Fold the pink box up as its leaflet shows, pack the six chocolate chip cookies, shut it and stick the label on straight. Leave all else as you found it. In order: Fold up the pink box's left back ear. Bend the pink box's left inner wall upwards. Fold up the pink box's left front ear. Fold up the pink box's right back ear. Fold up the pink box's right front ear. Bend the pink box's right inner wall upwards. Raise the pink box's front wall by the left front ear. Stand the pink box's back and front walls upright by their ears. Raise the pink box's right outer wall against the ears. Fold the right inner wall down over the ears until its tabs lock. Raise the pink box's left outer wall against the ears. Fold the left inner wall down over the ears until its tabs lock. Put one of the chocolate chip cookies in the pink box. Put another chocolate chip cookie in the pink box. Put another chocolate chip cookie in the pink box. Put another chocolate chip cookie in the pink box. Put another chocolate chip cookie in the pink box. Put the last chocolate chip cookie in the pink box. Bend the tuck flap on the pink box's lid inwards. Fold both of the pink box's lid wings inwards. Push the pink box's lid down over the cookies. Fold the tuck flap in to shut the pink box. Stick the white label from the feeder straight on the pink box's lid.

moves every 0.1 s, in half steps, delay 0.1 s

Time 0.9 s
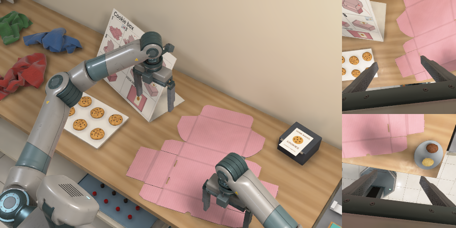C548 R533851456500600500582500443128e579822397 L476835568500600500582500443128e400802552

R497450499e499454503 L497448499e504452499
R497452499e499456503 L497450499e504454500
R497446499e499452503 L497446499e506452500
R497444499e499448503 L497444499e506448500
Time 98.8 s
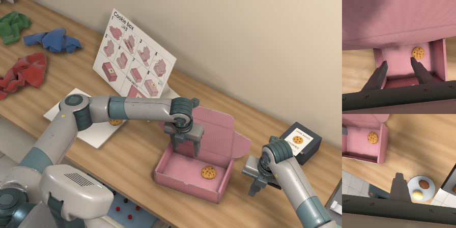C548 R556855480484598515591520464000e593811392 L498866535507598516592499462070e407803527

L344496550501498502500e356494520
L344498552499496503500e359496510
L346500558499494503500e360498501
L351500564498494501503e368496494
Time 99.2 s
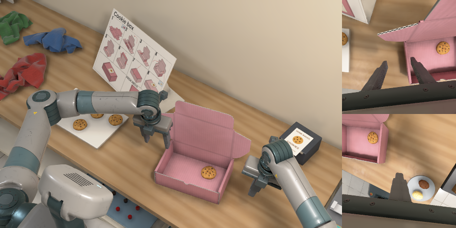C548 R556855480484598515591520464000e593811392 L471865544507598516593500463070e382802529

L369500583500494500500e390496490
L387498604500492500500e417490490
L407500622501492502500
L418504633501492502500
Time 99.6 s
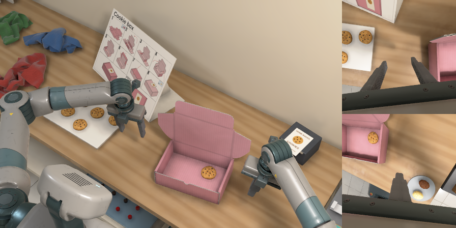C548 R556855480485598515591520464000e593811392 L451865561506598516594499467073e364801528

L415510632501492502500
L410520624500492500503
L418550606502492499500
L437574581
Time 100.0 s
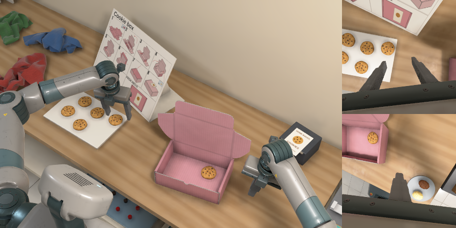C548 R556855480484598515591520464000e593811392 L436869583505599515596499471076e360802527

L463568550503496501500
hold
hold
hold
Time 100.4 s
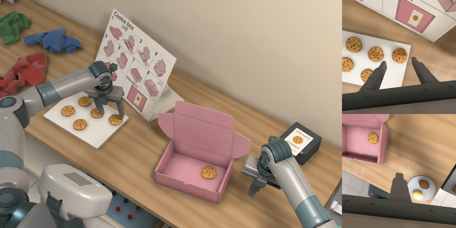C548 R556855480485598515591520464000e593811392 L431878590505599516596500473076e361806526

hold
hold
hold
hold
hold
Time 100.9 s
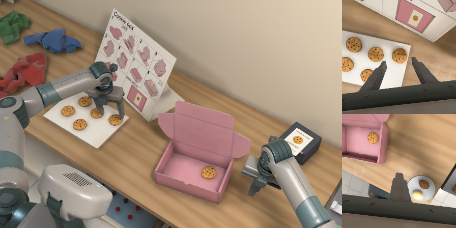C548 R556855480485598515591520464000e593811392 L431878589504599517596500473076e361806526

L501498497
L503498497
hold
hold
hold
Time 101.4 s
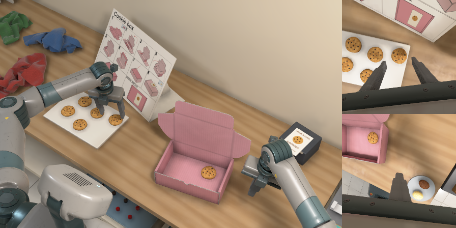C548 R556855480484598515591520464000e593811392 L432878589504599517596500473076e361806526

L503530507e517512500
L504560516e530524501
L504574516
L503562507
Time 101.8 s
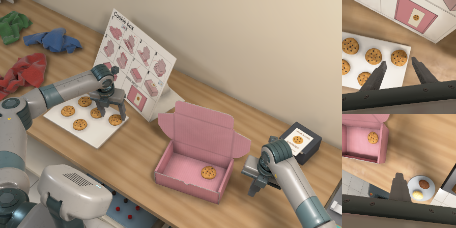C548 R556855480485598515591520464000e593811392 L433886591504599516596500473076e364809526

L501534502
hold
hold
L499498498502500499497
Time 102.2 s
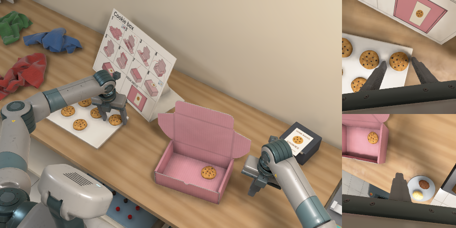C548 R556855480485598515591520464000e593811392 L433890592504599516596500473076e365811526

hold
hold
L499498498500500500497
hold
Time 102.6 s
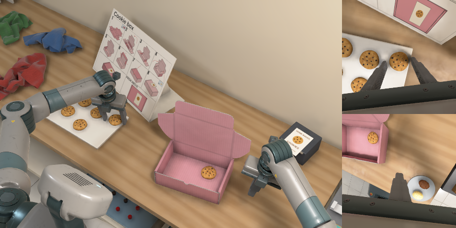C548 R556855480484598515591520464000e593811392 L433890592505598517596500473070e365811526

L499498498500500500497
hold
L499498498500500500497
hold
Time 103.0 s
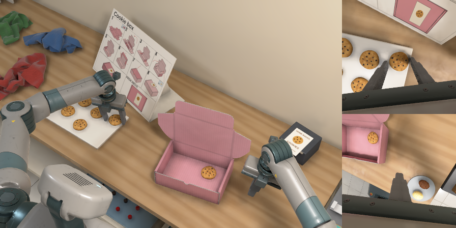C548 R556855480484598515591520464000e593811392 L433890592504598517596500473064e365811526

L499498496500500500497
hold
L497498499500500500497
hold
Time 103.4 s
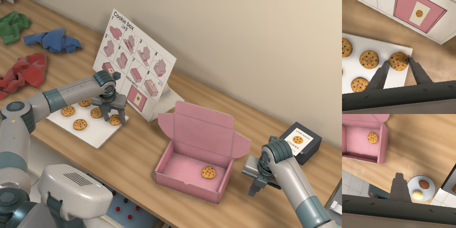C548 R556855480484598515591520464000e593811392 L433890592504598517596500473058e365811526

L497498499500500500497
hold
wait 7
L499442496
L502388489
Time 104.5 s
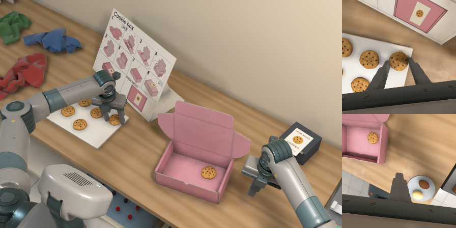C548 R556855480484598515591520464000e593811392 L433890592504599517596500473057e365811526

L520354463501502497500e485432510
L537372428500504500500e489444506
L563416395498506501500e507466506
L582454376498506501500e524490506
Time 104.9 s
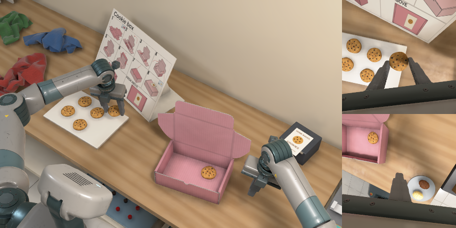C548 R556855480484598515591520464000e593811392 L435871587505598517596500472057e361802527

L584486360498506501500e530504506
L579496353498506501500e532508505
L588500358498506501500e552508508
L605500375498506501500
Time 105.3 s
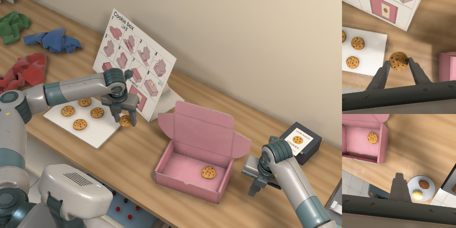C548 R556855480484598515591520464000e593811392 L449865565505598517595500469057e364801528

L631502404497506499500
L648504427497506499500
L658508443497506499500
L659508445500506500500e658506490
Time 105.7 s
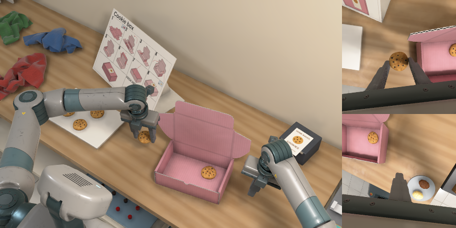C548 R556855480485598515591520464000e593811392 L473866546506598516594500465057e388803529

L655508442500506500500e657504480
L644508440502506499500e646500473
L601506456e604506476
L550504475
